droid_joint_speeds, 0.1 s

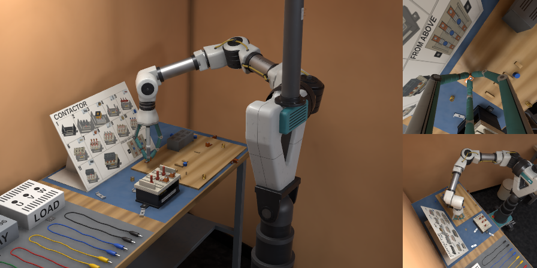R joints 101 28 -114 76 -78 72 34, 606 -90 866, 0 0 -100, -98 -20 0, 9, tips 0 -8 199, 10 6 199, -10 6 199. Torso joints 335. Base. Camera -694 1411 1886, 52 -74 -42, -81 -58 2

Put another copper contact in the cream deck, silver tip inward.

[0.17, -0.08, 0.05, 0.34, 0.04, 0.06, -0.93, 1.00, 0.000, 0.000, 0.000, 0.000, 0.000, 0.000, 0.000, 0.000, 0.000, -0.012, 0.000, 0.000, 0.00]
